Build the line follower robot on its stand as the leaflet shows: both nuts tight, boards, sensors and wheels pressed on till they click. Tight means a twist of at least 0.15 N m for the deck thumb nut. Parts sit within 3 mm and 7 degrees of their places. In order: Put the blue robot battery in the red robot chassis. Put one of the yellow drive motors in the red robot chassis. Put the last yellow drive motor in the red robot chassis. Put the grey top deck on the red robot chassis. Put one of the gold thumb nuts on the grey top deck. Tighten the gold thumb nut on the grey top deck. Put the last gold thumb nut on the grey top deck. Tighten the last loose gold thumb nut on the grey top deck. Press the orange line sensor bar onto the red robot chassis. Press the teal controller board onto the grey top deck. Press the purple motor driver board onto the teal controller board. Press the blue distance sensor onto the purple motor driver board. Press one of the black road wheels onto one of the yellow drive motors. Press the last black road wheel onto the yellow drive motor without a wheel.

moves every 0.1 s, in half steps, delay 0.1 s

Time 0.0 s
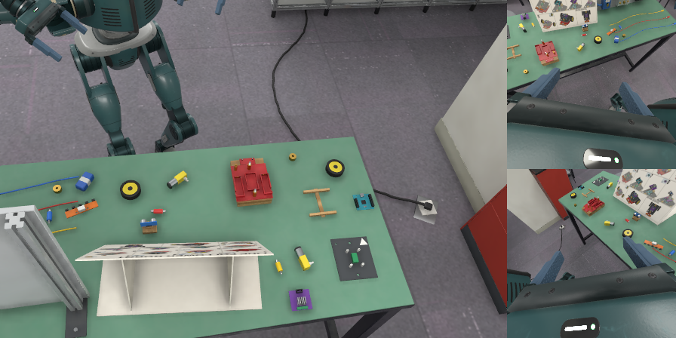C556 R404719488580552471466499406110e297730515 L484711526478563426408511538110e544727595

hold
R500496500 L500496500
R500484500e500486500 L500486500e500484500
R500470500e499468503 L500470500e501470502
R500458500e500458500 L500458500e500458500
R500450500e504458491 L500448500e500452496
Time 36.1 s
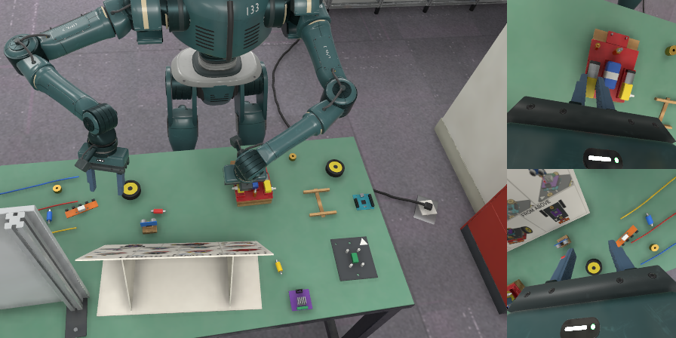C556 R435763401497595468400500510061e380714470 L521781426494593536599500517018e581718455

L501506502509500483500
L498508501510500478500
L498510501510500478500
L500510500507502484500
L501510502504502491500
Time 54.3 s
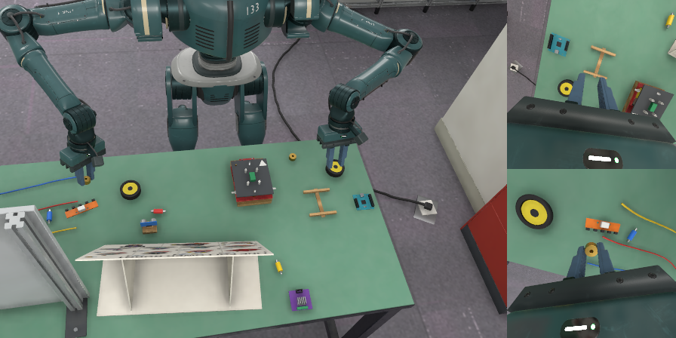C556 R421778419493597477456476413022e373708484 L588762431509595469404500473025e633714505

R633462500507398512500e535542425
R633470500507400512500e545538414
R636474500502398512500
R638480499498398513500
R638486499493398511500
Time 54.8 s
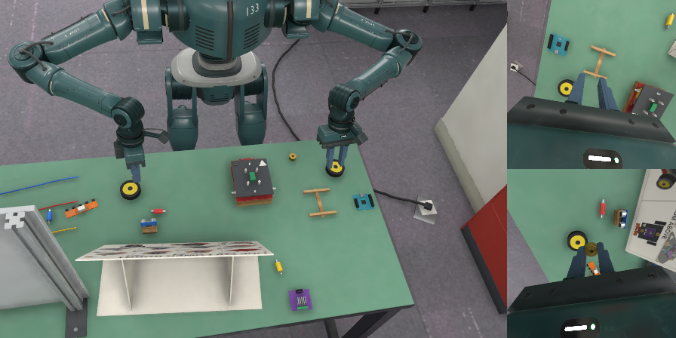C556 R457770419502597478549479415022e387719461 L588762431509595469404500473025e633714504

R637492498487400510500
R640494498484398512500
R638500499482400513500
R638504499485400513500
R634508501494402517500
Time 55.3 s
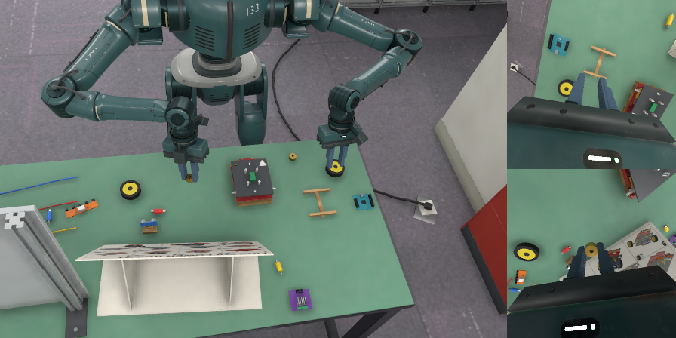C556 R498769418515595473599485502022e412724442 L588762431509595469404500473025e633714504

R632512505501402522500
R624516507510406526500
R616518510520408530500
R596516507520420528500
R575512506518438520500
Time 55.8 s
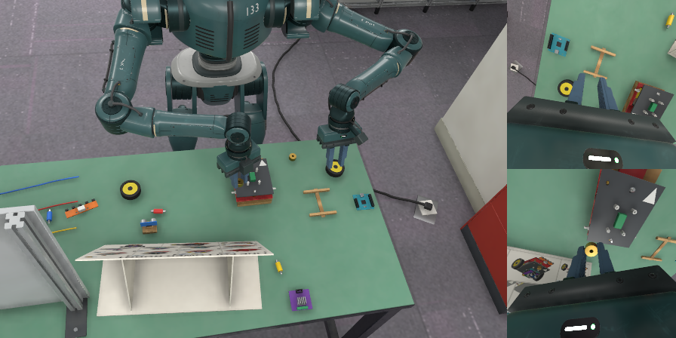C556 R528774420504600496569501573022e448720432 L588762431509595469404500473025e633714504

R544508505510462510500
R520504502505480504500
R505502501
hold
hold
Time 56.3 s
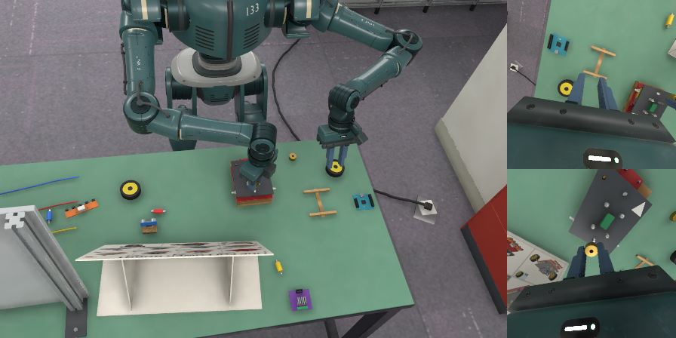C556 R533774420500600500558500581022e458719432 L588762431509595469404500473025e633714505

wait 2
R502508499
R503518501
R505526504
R505530504
R504524502
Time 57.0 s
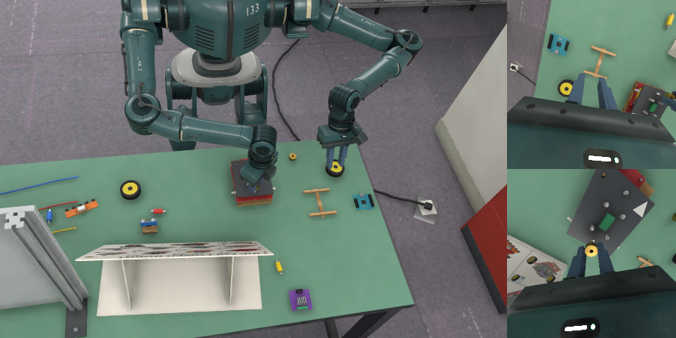C556 R533779421500600500558500581022e459722433 L588762431509595469404500473025e633714505

R501518502
R500514500
R500512500
R500508500
hold
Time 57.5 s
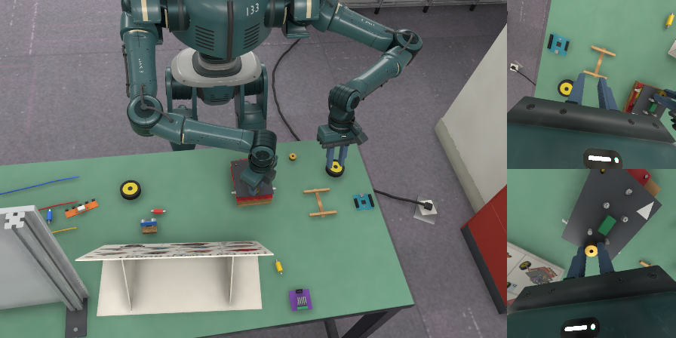C556 R534783421501600500558500581022e459723434 L588762431509595469404500473025e633714505

hold
R499504498499546503500
R499504498499594503500
R499504498500616500500
R499504498500616500500e500522507
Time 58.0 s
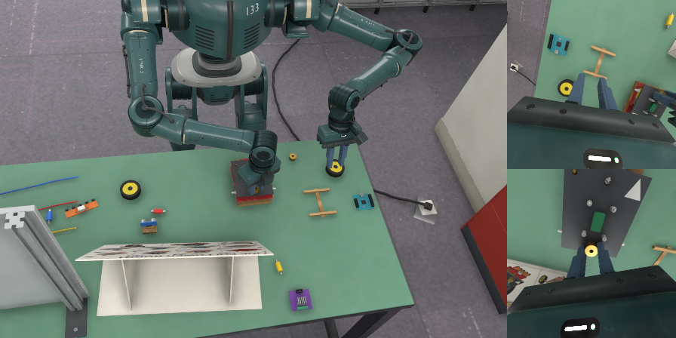C556 R534783421500600500592500539022e459725434 L588762431509595469404500473025e633714505

R499504498498614501500
R499504498498614501500
R500504500498616501500
R500504500500618500500
R500504500500616500500e503526510
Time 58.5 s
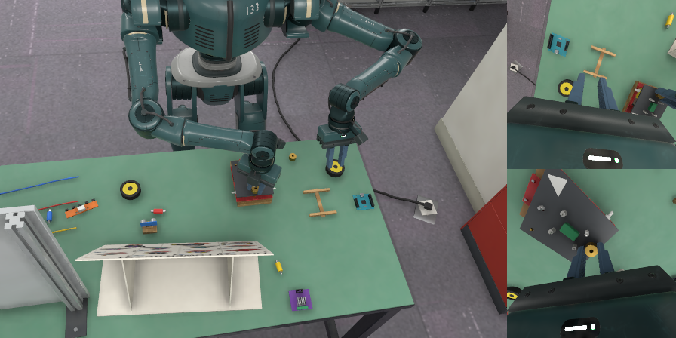C556 R533783421500600500579500439022e459729436 L588762431509595469404500473025e633714505

R502504499498616501500
R502504499498616501500
R502504499500616500500
R502504499499616498500
R502504499497616499500e503528514
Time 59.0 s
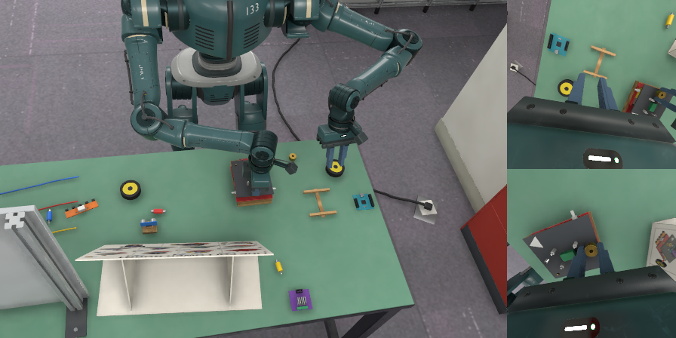C556 R533783421500600500475500403022e460735438 L588762431509595469404500473025e633714505

R501504497498616501500
R501504497498616501500
R501504497498616501500
R501504497497614499500
R501504497497616499500e502514508
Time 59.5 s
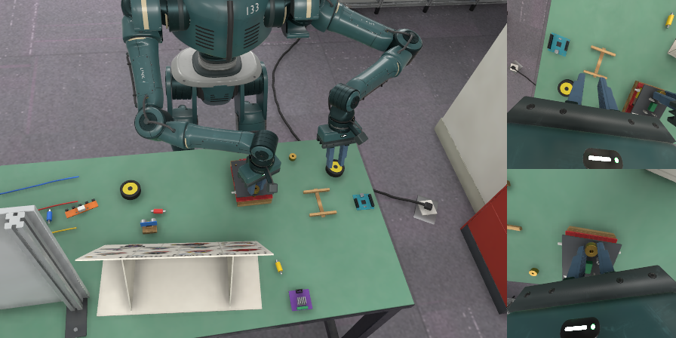C556 R533783421500600500407500464022e462741442 L588762431509595469404500473025e633714505

R501504497498616501500
R501504497500614500500e501502502
R499504498498614501500e496496498
R499504498498616501500e500500500
R499504498498618501500e500502500
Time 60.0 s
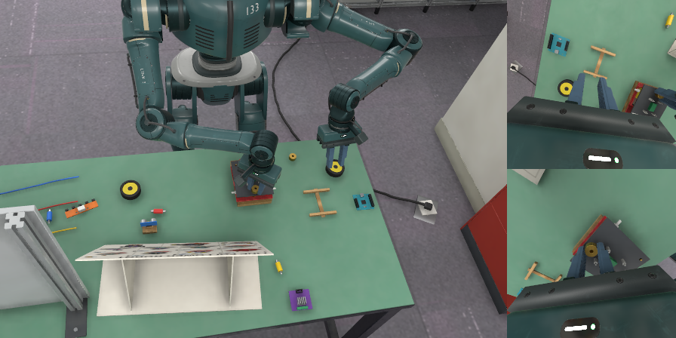C556 R534783421500600500423500564022e462742442 L588762431509595469404500473025e633714505

R499504498500616500500e501504502
R499506498500606500515
R499506498498570501506
hold
R500498500500504500500
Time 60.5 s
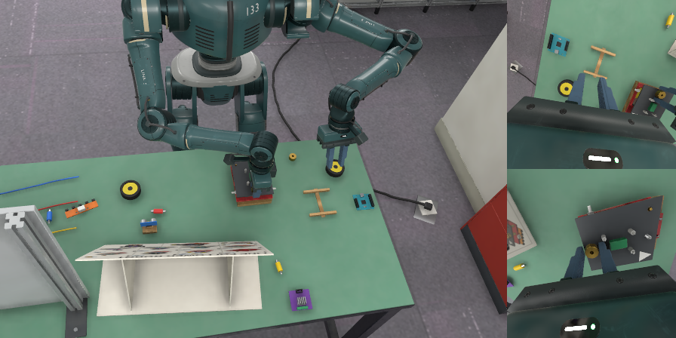C556 R533784421500600499485501599028e463744443 L588762431509595469404500473025e633714505

R500496500500496500500
R500490500500476500500
R500482500500452500500
R500484500502420499500
R500490500502394499500
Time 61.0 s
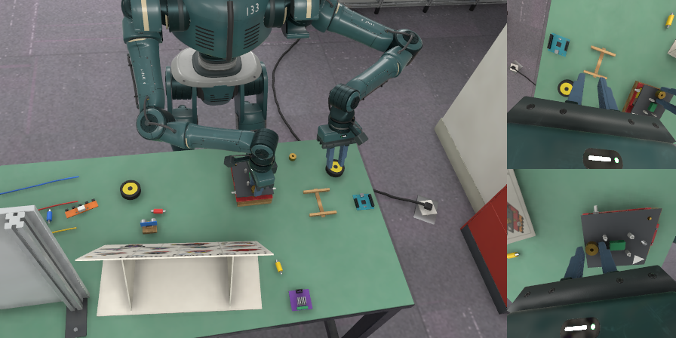C556 R534781421500600500452500588028e462740441 L588762431509595469404500473025e633714505

R499496498500382500500
R500498500500380500500
R500500500500380500500
R500500500502380499500
R500500500503380501500
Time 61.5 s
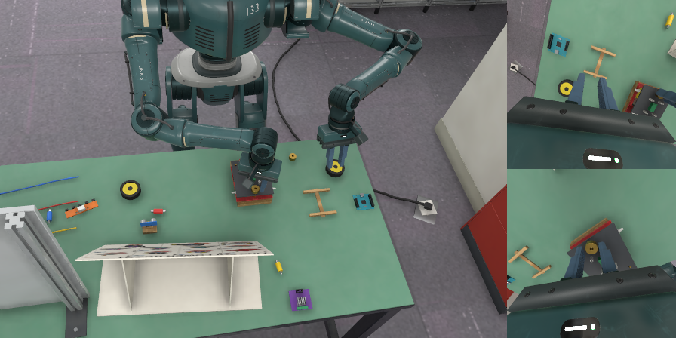C556 R533781421500600500400500496028e460733437 L588762431509595469404500473025e633714505

R502500499500380500500
R502500499500378500500
R500498500502380499500e497486495
R500500500502382499500
R500500500502380499500
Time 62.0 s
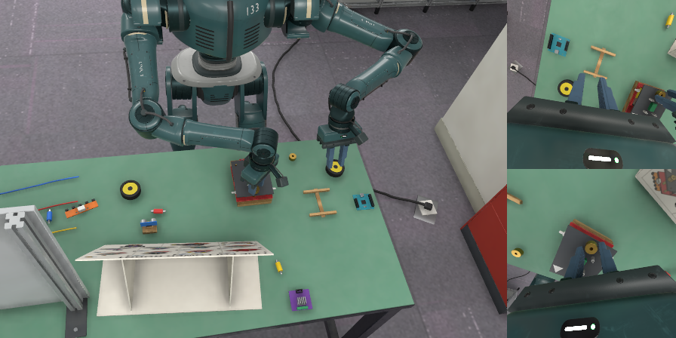C556 R534780421500600500458500409028e459728435 L588762431509595469404500473025e633714505

R499500498500378500500
R499500498500380500500
R500500500500380500500
R500498500502382499500
R500498500502380499500
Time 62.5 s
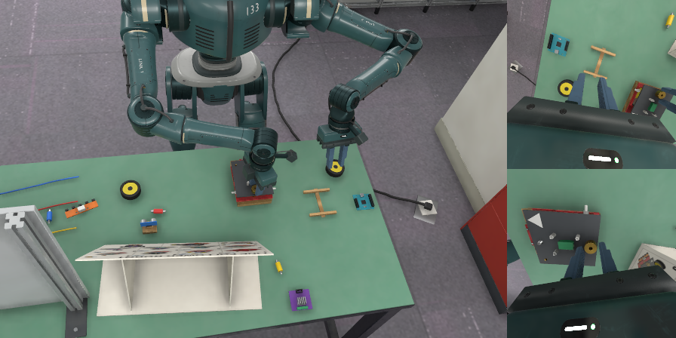C556 R533780421500600500571500430028e459723434 L588762431509595469404500473025e633714505

R500500500500378500500
R500500500500378500500
R500500500500380500500
R500500500500382500500e503494498
R500500500501380502500
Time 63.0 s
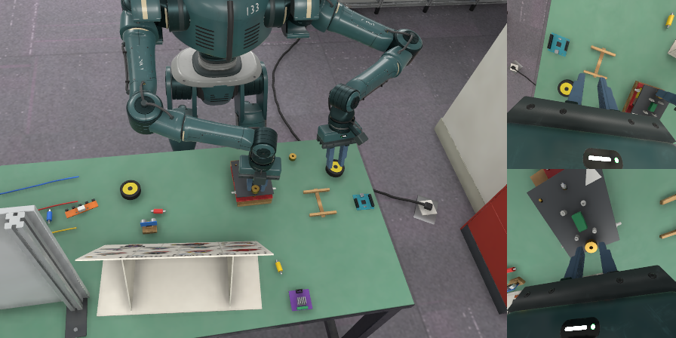C556 R533781421500600499594500534028e459719433 L588762431509595469404500473025e633714505

R500504500501380502500
R500506500500382500500
R500512500502406499500
R500514500500434500500
R500512500500464500500
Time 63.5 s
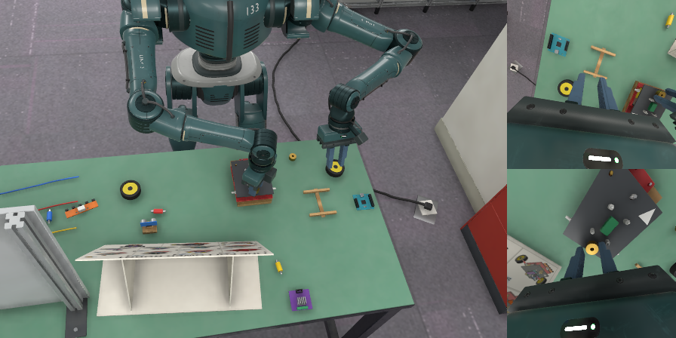C556 R533783421500600499540500592028e460718432 L588762431509595469404500473025e633714505

R500506500500488500472
hold
hold
hold
hold
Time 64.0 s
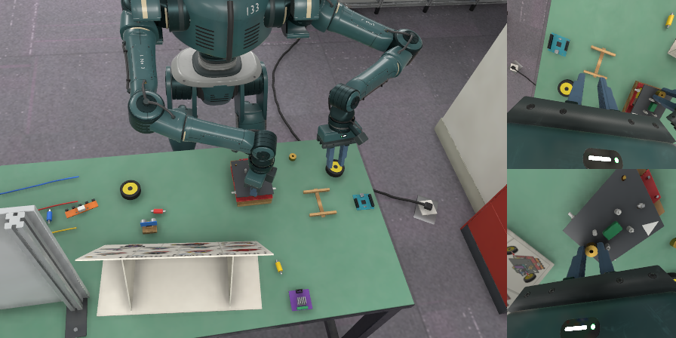C556 R534783421500600500535500594022e460718433 L588762431509595469404500473025e633714505

hold
R499500498500550500500
R499500498498600501500
R499500498498618501500
R499500498500618500500
R499500498500620500500e498516504
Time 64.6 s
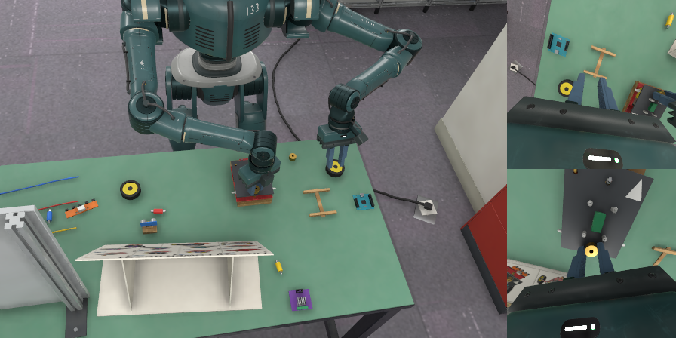C556 R534784421500600500592500540022e459720433 L588762431509595469404500473025e633714505

R499500498498618501500
R499500498498618501500
R500500500498620501500
R500500500498620501500
R502500499500620500500
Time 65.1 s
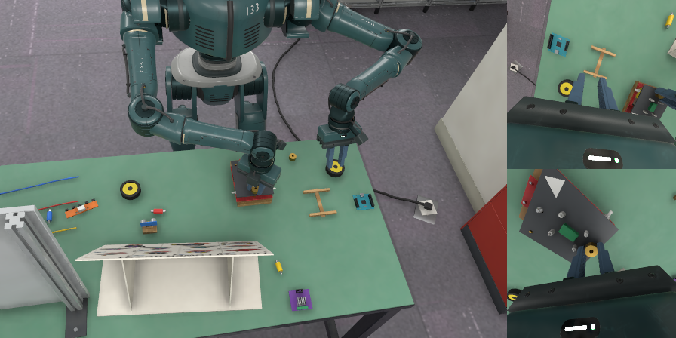C556 R533784421500600500577500436022e459724434 L588762431509595469404500473025e633714505

R502500499500618500500e500522507
R502500499498620501500
R502502499498620501500
R501502497498620501500
R501502497497620499500
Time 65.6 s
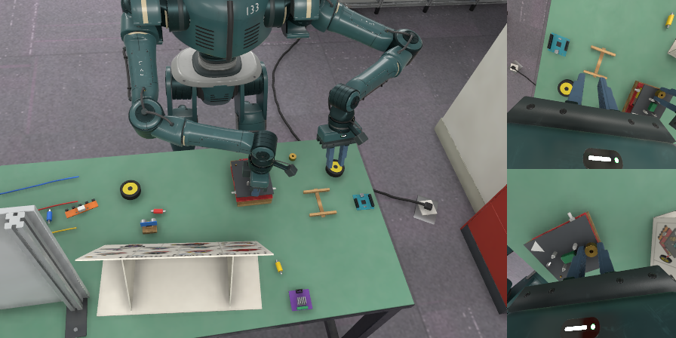C556 R533784421500600500467500406022e460729436 L588762431509595469404500473025e633714505

R501502497497620499500
R501502497498620501500
R501502497498620501500e504526511
R501502497498620501500
R501502497498618501500
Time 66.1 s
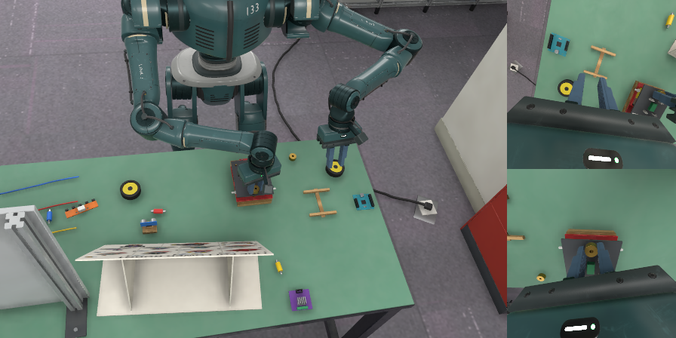C556 R533784421500600501401500488022e460735438 L588762431509595469404500473025e633714505

R501502497498618501500
R501502497498618501500
R501502497498620501500
R499502498498622501500e511530519
R499502498498620501500
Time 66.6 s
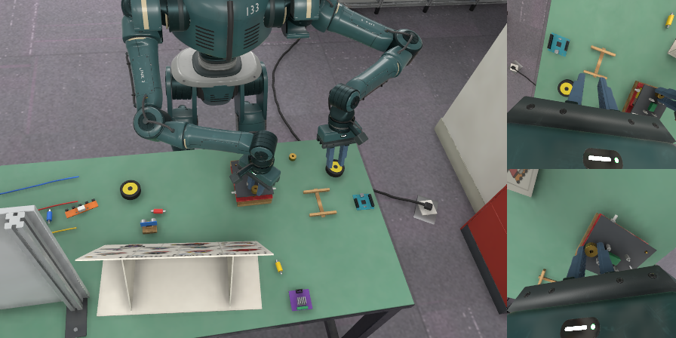C556 R534784421501600500436500577022e462741442 L588762431509595469404500473025e633714505

R499502498499612503514
R499502498499572503506
R500502500500526500500
hold
R501498502500496500500
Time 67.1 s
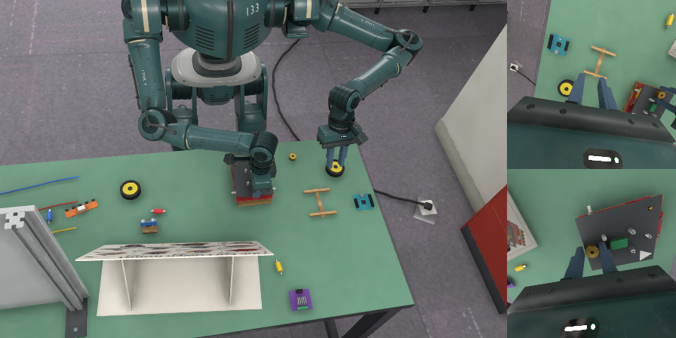C556 R533784421500600500485500599028e463744444 L588762431509595469404500473025e633714505

R501490502500476500500
R500482500500450500500
R500484500500418500500
R500490500500394500500
R499496498502384499500
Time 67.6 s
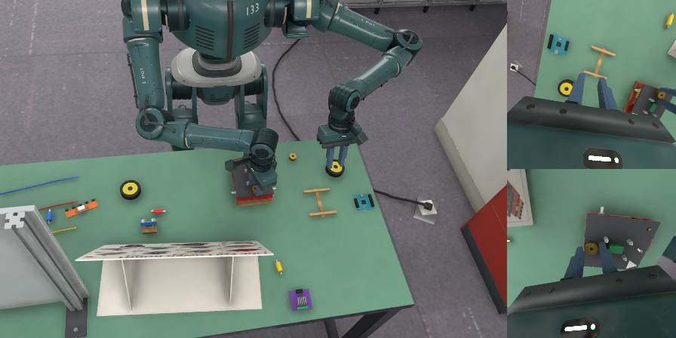C556 R533781421500600499427500568028e462739441 L588762431509595469404500473025e633714505

R499498498502378499500
R502500499500378500500
R502500499500380500500
R500500500502382499500e498484492
R500498500502382499500
